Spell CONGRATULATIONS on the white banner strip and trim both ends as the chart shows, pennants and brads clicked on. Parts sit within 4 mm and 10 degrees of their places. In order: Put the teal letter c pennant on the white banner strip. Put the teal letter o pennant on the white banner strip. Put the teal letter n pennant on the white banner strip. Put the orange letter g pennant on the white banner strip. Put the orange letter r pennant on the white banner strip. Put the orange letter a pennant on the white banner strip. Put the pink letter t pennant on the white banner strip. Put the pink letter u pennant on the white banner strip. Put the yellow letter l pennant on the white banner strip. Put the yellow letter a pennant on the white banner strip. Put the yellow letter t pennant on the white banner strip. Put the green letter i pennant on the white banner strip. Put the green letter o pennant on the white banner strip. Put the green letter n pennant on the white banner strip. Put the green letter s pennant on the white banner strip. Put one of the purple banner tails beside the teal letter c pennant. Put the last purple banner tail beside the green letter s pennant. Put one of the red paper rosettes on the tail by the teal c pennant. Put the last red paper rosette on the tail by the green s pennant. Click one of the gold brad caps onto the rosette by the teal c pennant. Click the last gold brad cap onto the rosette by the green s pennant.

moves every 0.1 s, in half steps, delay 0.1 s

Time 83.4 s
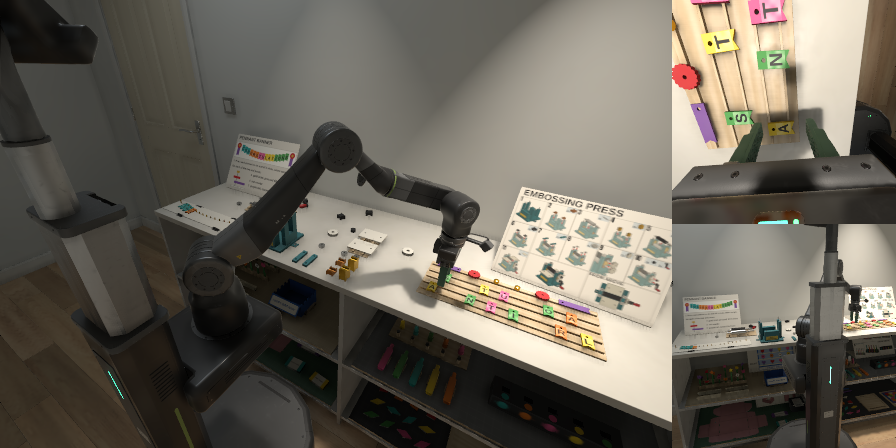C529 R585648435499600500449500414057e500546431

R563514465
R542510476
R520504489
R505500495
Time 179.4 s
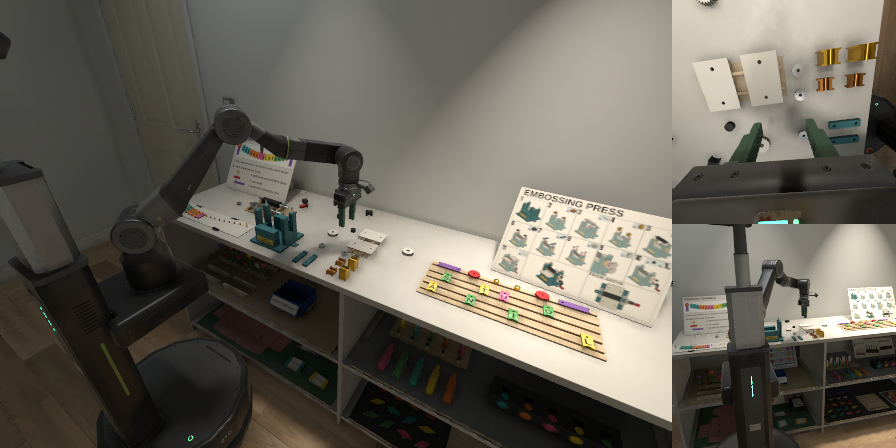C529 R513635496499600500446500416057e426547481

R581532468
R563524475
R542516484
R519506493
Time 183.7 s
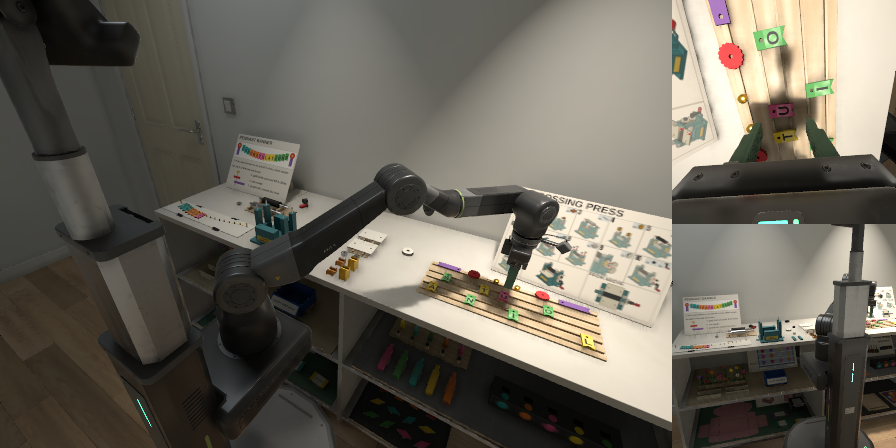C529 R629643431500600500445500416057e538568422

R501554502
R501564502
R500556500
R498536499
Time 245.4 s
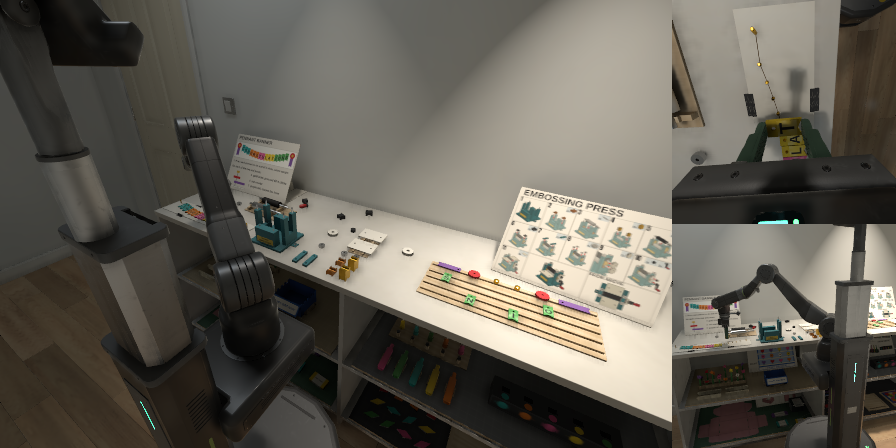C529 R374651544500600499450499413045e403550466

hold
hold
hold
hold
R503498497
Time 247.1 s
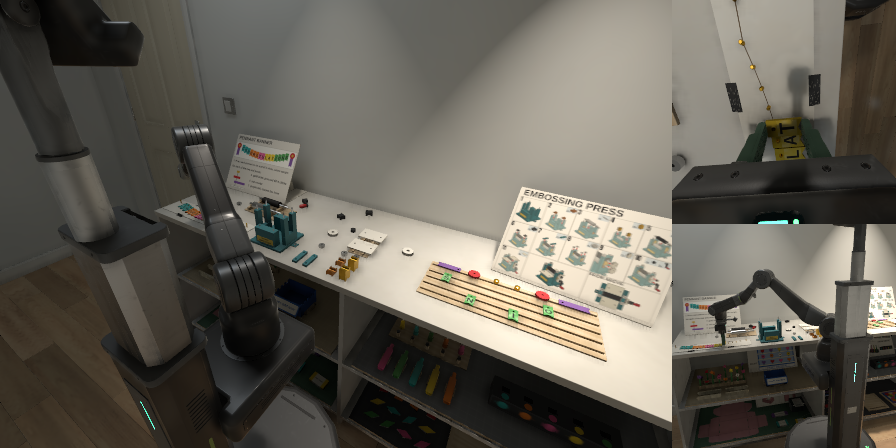C529 R370660545500600500449500414045e399556469

R501524498
R501522498
R501512498
R501502498
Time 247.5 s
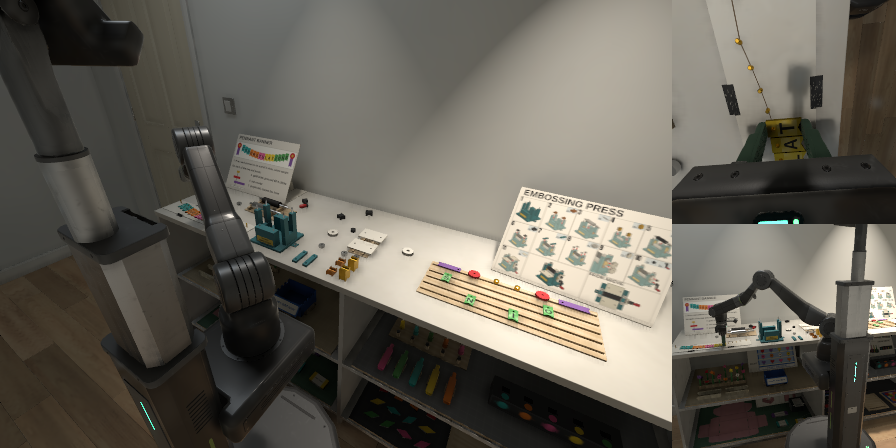C529 R370662545500600500449500414045e399557470

R501496498
hold
R501494498
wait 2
R501496498
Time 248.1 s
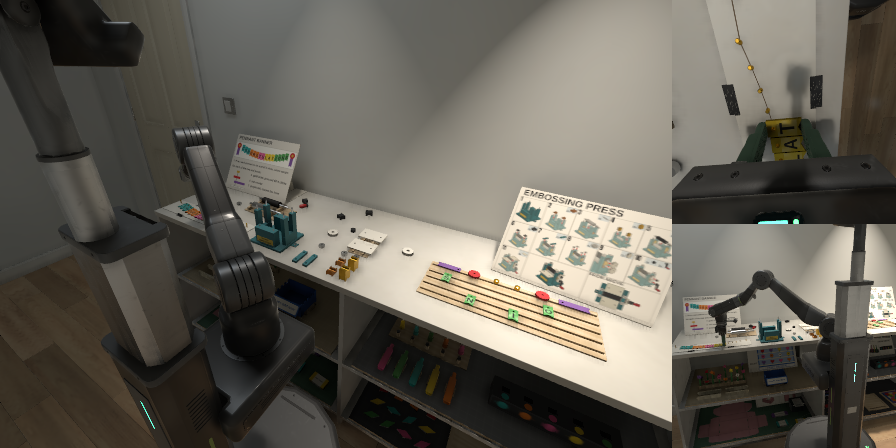C529 R370662545500600500449500414045e399557470

R501498498500500500512
hold
R501500498
hold
R501496498
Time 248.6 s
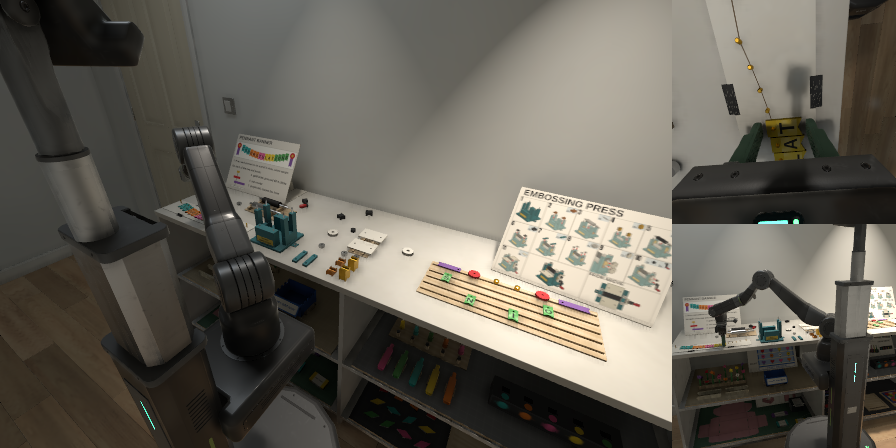C529 R370662545500600499449499414057e399557470

R503478497
R505462495
R515454490
R529452483
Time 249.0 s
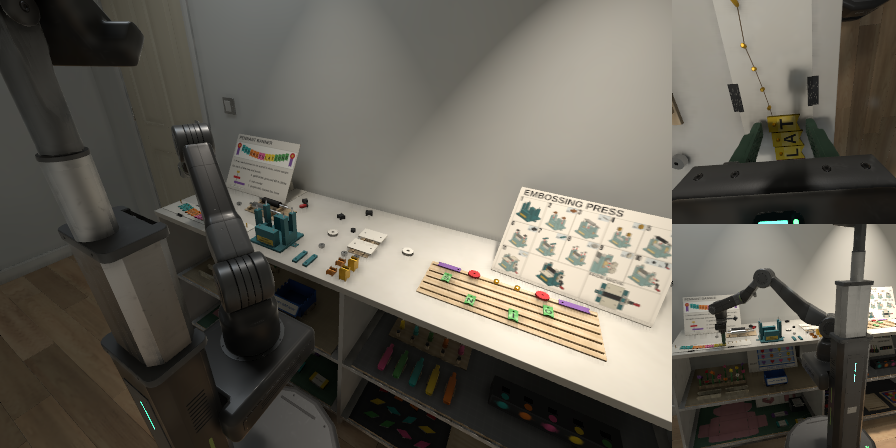C529 R370656545500600500449500414057e400555469

R548444474
R565440466
R575434460
R580434457
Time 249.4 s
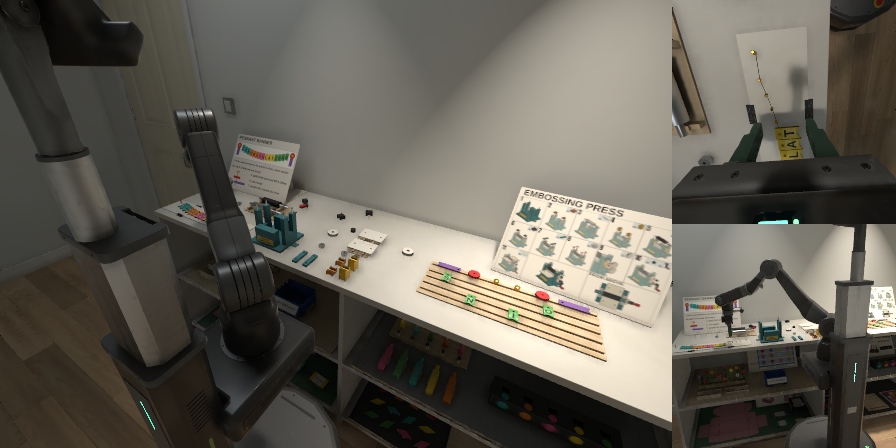C529 R382644539500600500449500414057e407544462

R580432455
R582434456
R585440454
R587446453
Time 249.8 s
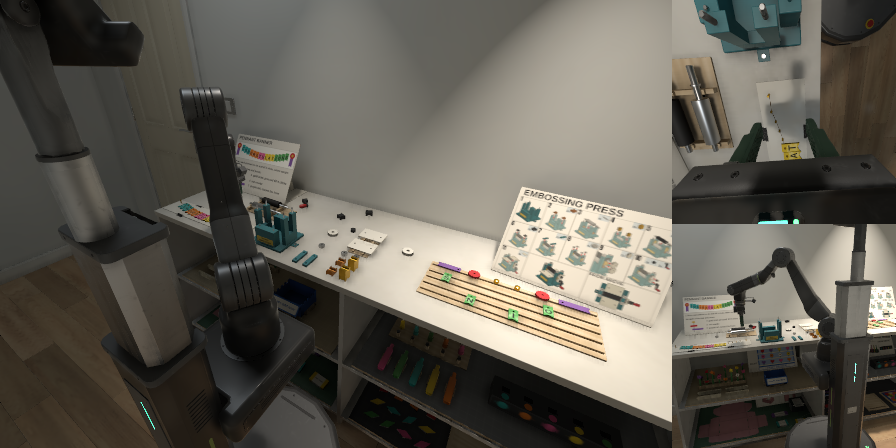C529 R400630530500600500449500414057e419530451

R590452452501498498500
R594460451
R596470449
R597478447
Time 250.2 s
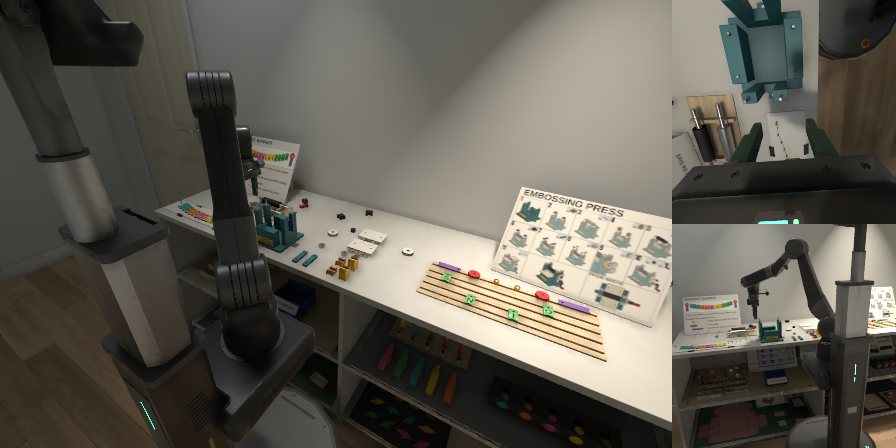C529 R420621519500600500450500413057e431520439

R599486448
R599492448
R599496448
R601500446
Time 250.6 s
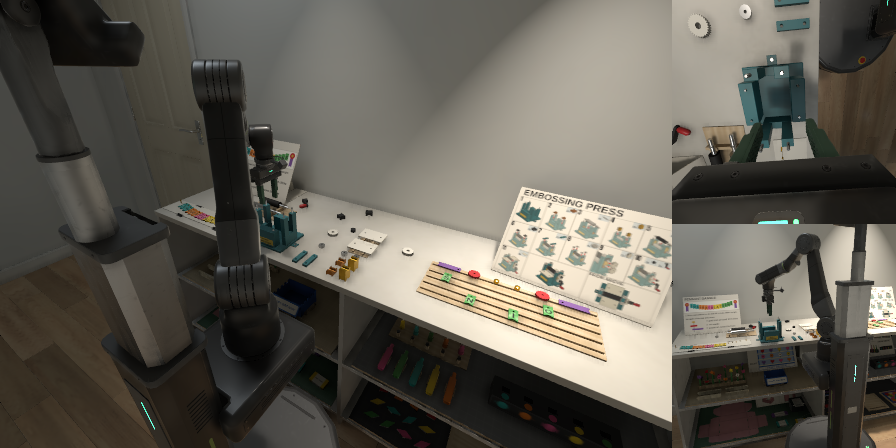C529 R441618508500600500450500413057e440515428

R601502446500498500500
R599504448
R599508448
R599510448499500498500
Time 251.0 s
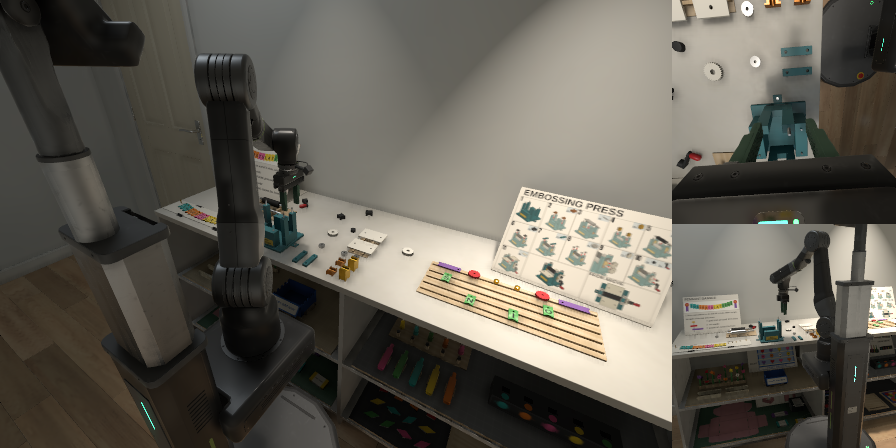C529 R463619496499600501451500413057e447512419

R599512448
R599514448
R601516448
R600518450501498498500
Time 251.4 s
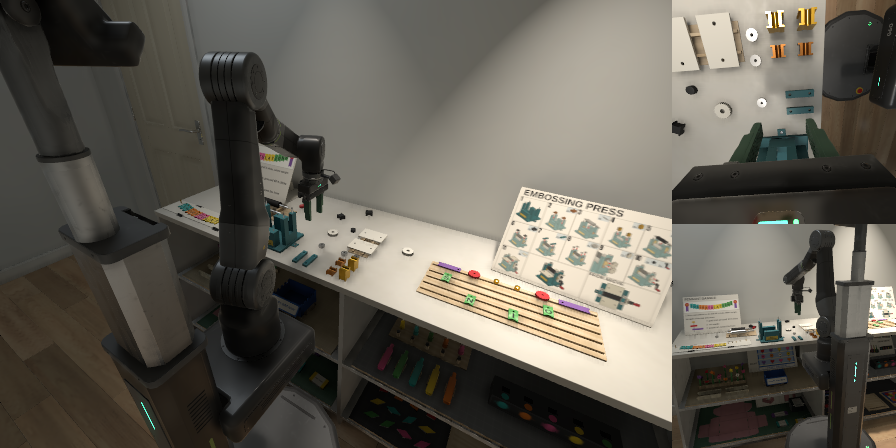C529 R485622485500600500451500413057e452511416

R598520450
R598520450
R598520450
R598518450
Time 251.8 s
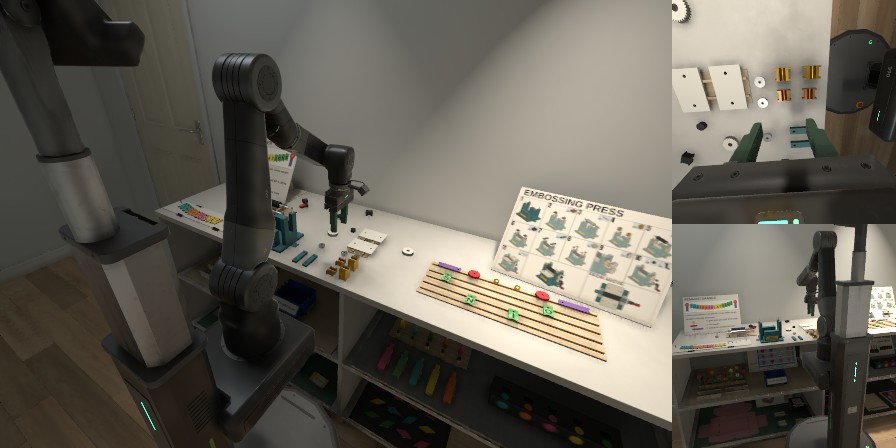C529 R506626474500600501452500412057e458512416

R599518448499498498500
R601520448
R600520450
R598520450
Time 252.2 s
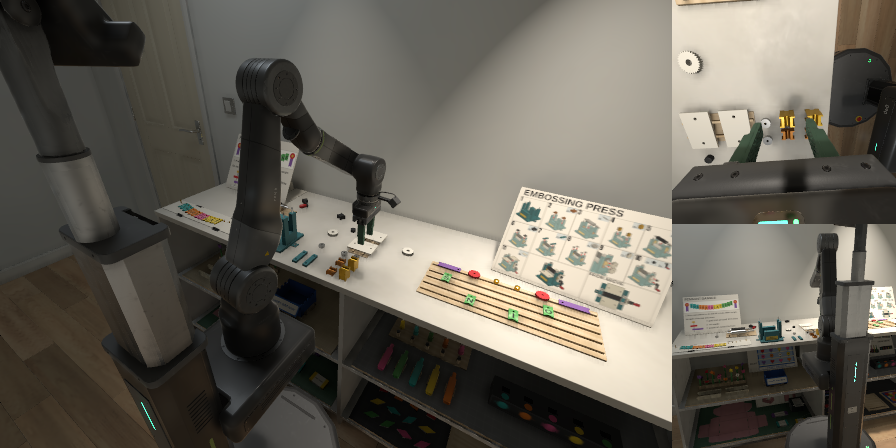C529 R528630463500600500452500412057e468514419

R598520450
R600520450
R600520450500498500500
R598520450
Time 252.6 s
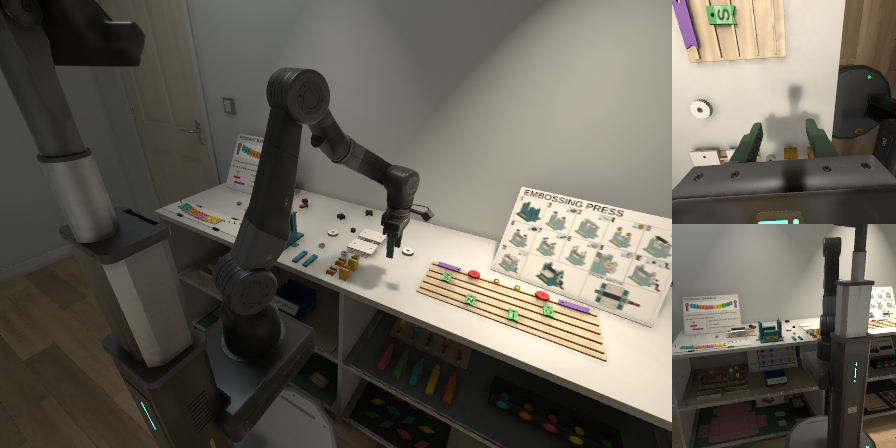C529 R549635452500600500453500412057e481518421

R598520450
R598518450499500498500
R596518449
R596518449
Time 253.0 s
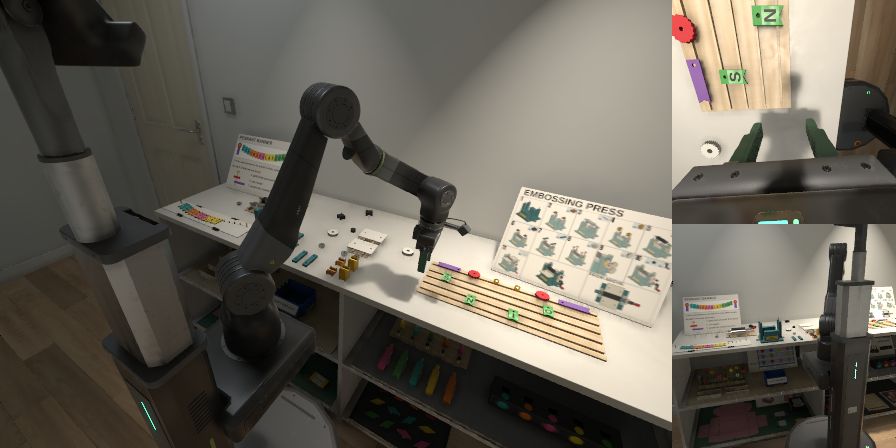C529 R571639441499600500453500412057e497525421

R596520449
R595520449
R595518449
R595516449
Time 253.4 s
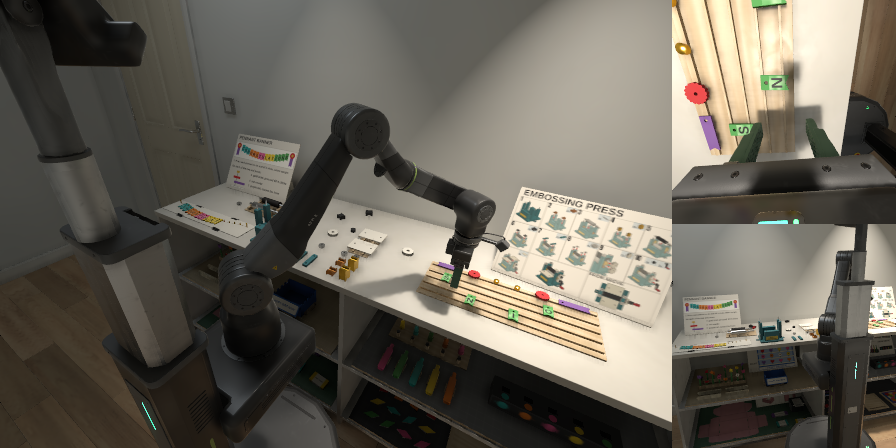C529 R592644429499600500453500412057e513534419

R595518449
R595518449
R592518452
R585516454
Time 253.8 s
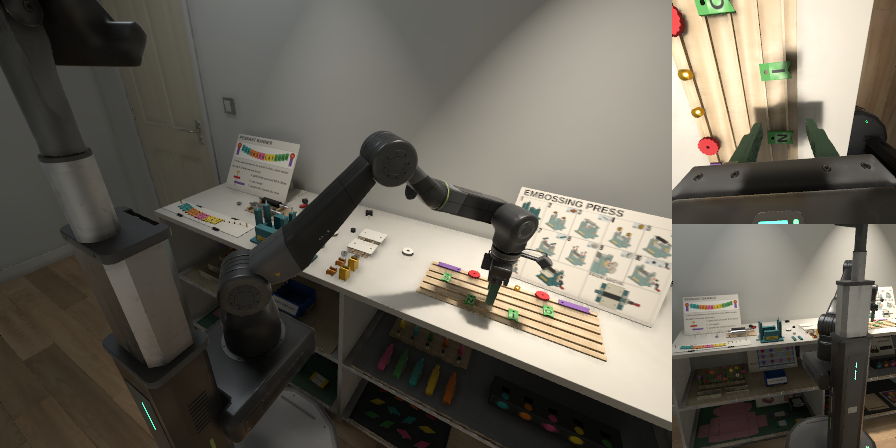C529 R614648418499600500453500412057e528548415

R566512464
R542506476
R520502489
hold
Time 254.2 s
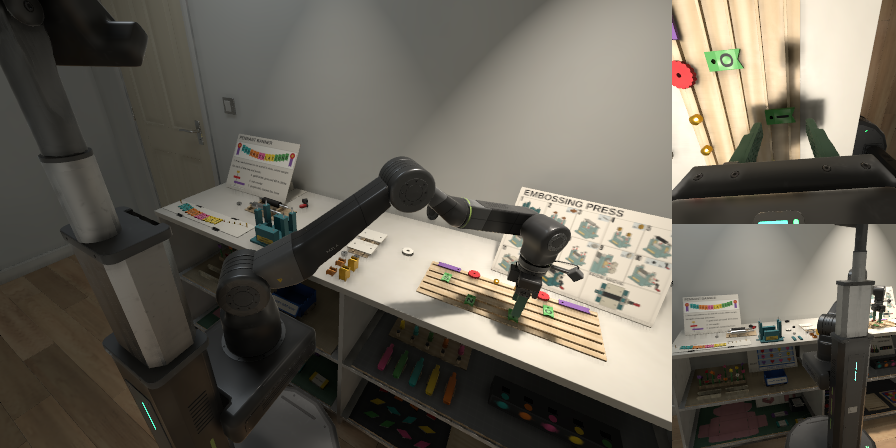C529 R627651411500600500453500412057e538561412

R498498499
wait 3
R496498501
hold
R496496501
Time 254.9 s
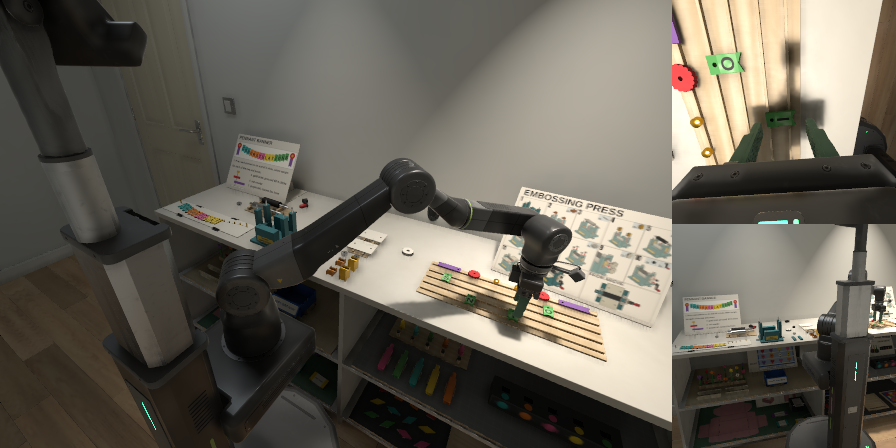C529 R627651411500600500453500412057e539562412

hold
hold
hold
R499516502500498500500
